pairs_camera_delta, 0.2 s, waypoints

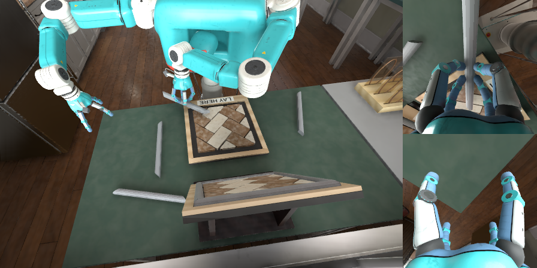R -459 -81 781, 15 50 85, -99 5 14, 126, tips 0 -73 123, 73 0 123, 0 72 123, -73 0 123. L -81 -154 823, -2 68 74, -22 -72 66, 24, tips 0 18 122, 19 0 123, 0 -19 122, -19 0 123. Base. Camera 629, -5 -59 -81

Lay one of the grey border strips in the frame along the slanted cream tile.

R: position x=+0 y=+0 z=+0 thumb thumb_x=+0 thumb_y=+0 thumb_z=+0 index index_x=+0 index_y=+0 index_z=+0 middle middle_x=+0 middle_y=+0 middle_z=+0 ring ring_x=+0 ring_y=+0 ring_z=+0 | L: position x=+0 y=+0 z=+0 grip=-15 thumb thumb_x=+0 thumb_y=-9 thumb_z=-5 index index_x=-15 index_y=+0 index_z=-7 middle middle_x=+0 middle_y=+15 middle_z=-8 ring ring_x=+14 ring_y=+0 ring_z=-7 | base forward=-1 left=-2 turn_left=+1.7
